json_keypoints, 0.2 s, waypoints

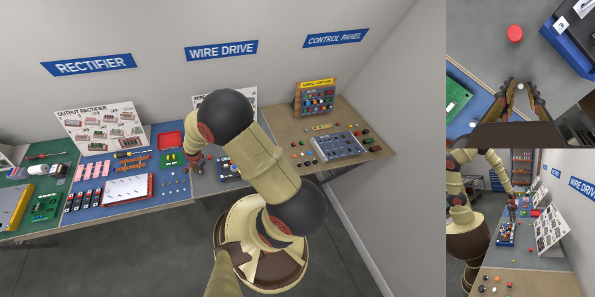R 411 237 871, 0 0 -100, -71 -70 0, 28. Base. Camera 42 179 1729, 50 -12 -86, -23 -97 0
{"arm": {"points": [411.0, 237.5, 990.7, 427.6, 253.8, 870.6, 393.7, 220.6, 870.8]}, "base": [0.0, 0.0, 0.000]}

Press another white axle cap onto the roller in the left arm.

{"arm": {"points": [410.8, 237.5, 990.5, 427.4, 253.9, 870.4, 393.5, 220.6, 870.6]}, "base": [0.1, 0.0, 0.000]}
